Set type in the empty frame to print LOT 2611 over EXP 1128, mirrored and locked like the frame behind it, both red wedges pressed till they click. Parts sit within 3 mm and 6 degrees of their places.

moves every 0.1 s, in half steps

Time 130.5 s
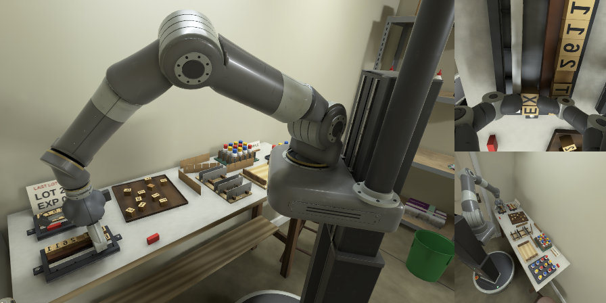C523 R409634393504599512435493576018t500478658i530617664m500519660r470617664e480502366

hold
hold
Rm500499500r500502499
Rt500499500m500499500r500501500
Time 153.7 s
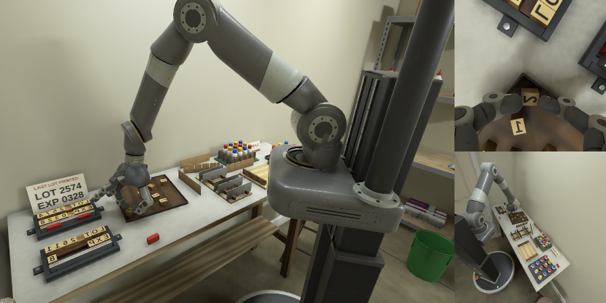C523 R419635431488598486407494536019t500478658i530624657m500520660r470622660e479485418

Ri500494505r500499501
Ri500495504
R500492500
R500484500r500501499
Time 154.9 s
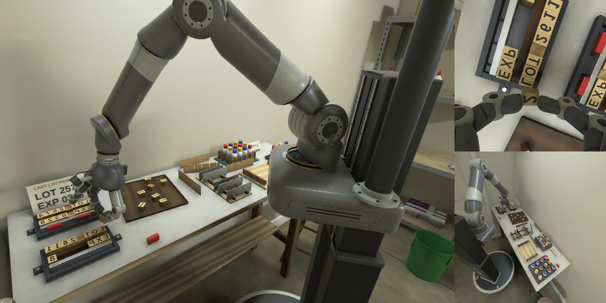C523 R406624406486598489418495557018t500478658i530617664m500520660r470618663e481483396

R452504403501526502500r500501499
R453506407501524502500r500499500
R458510418500522500500r500498502
R464512431500520500500e498542436
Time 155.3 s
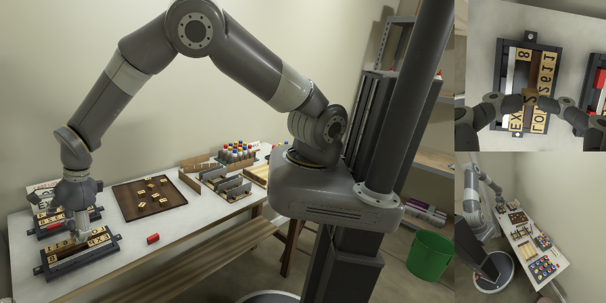C523 R396626386484598492430495572018t500478658i530617664m500520660r470617663e480492380

R474512450501514502500
R484508468499508503500
R494504487
hold
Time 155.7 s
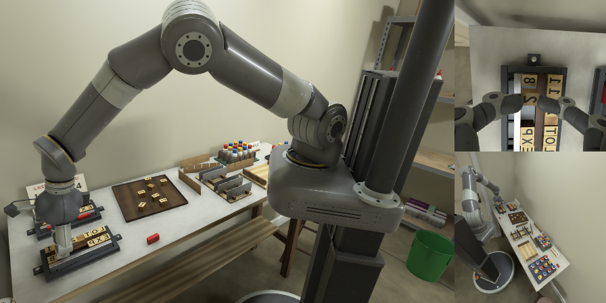C523 R392628379483598493436494577018t500478658i530617664m500520660r470616664e480497373

R500500500
hold
hold
R501500502
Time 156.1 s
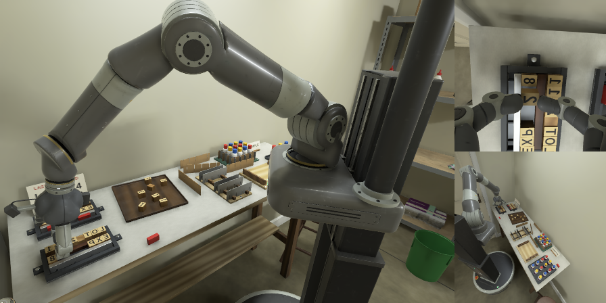C523 R392628379483598493436494577018t500478658i530617664m500520660r470616664e480497373

R502502504500502500500
R502510504497502504500
R504518503493500508500
R505518502490500511500
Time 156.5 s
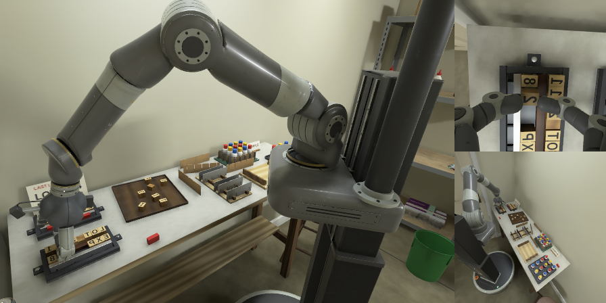C523 R392630379479597490437494577018t500478658i530617664m500520660r470616664e479496375

R505514502492500511500
R504514500495500507500
R501518497
R497514499
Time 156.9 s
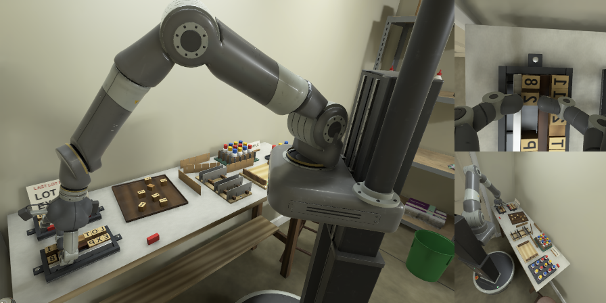C523 R393634379475596487437494577018t500478657i530617664m500520660r470616664e478495380

R496506497
R494500496
R494500496
hold
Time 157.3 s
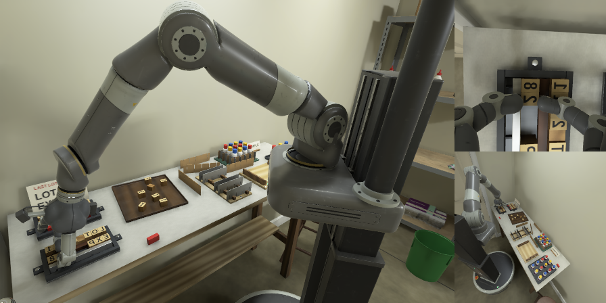C523 R391634378475596487437494578018t500478657i530617664m500520660r470616664e477496380

hold
hold
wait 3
Rt500499500m500501500
Rt500497500m500503500
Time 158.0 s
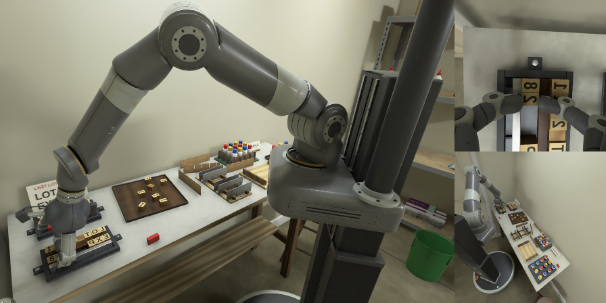C523 R392634378475596487437494578018t500478657i530617664m500520660r470616664e477496380

hold
Ri500504497r500504497
Ri500506495r500506495
R500498500i500506495r500506495
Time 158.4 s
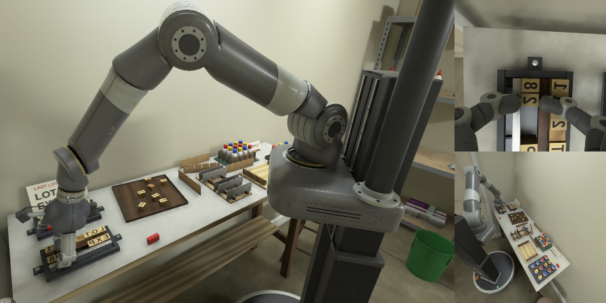C523 R392634378475596487437494578023t500476657i530619662m500522660r470619662e477496380

R501494502r500504496
R503488505502496499500i500502498
R507484514502490499500i500501499r500502498
R520476537503478496500i500501499
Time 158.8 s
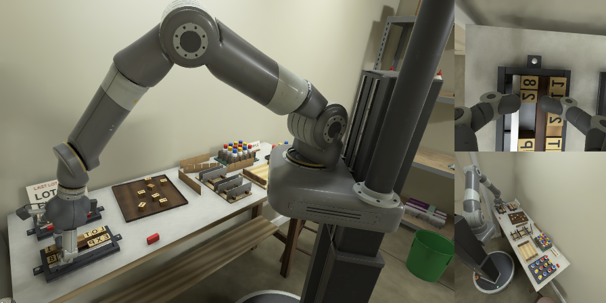C523 R392633379475596487435494576024t500475657i530623658m500522660r470623658e478495381

R533470564505462496500
R544470588506448495500
R552476599507438492500
R555486605510434493500
